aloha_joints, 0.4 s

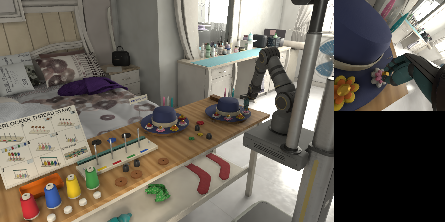R joints 14 36 -18 115 3 -4 15, 457 -251 71, 0 0 -100, 72 -69 0, 10, tips 13 29 104, 20 51 105, 6 51 105. Torso joints 549. Base. Camera -484 1195 784, 72 -56 -40, -62 -78 -2
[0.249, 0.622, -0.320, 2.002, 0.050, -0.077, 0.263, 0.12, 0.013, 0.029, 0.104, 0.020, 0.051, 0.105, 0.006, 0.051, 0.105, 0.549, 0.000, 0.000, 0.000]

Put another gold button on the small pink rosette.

[0.256, 0.633, -0.314, 1.998, 0.049, -0.084, 0.264, 0.00, 0.014, 0.042, 0.099, 0.018, 0.044, 0.102, 0.005, 0.044, 0.102, 0.549, 0.000, 0.000, 0.000]
